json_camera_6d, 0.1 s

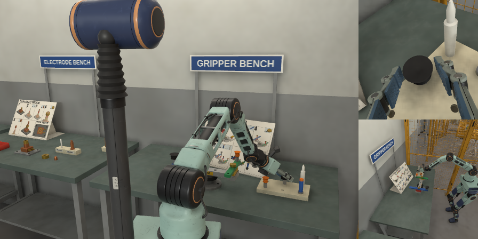R 509 273 1547, 70 46 54, 50 22 -84, 58. Base. Camera 1581, -3 -97 -25
{"arm": {"position": [0.509, 0.273, 1.547], "rotation": [0.502, -0.861, 0.079, 0.504, 0.217, -0.836], "gripper": 0.058}, "base": [0.000, 0.000, 0.000]}

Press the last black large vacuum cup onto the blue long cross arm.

{"arm": {"position": [0.509, 0.272, 1.547], "rotation": [0.500, -0.863, 0.072, 0.504, 0.222, -0.835], "gripper": 0.036}, "base": [0.000, 0.000, 0.000]}
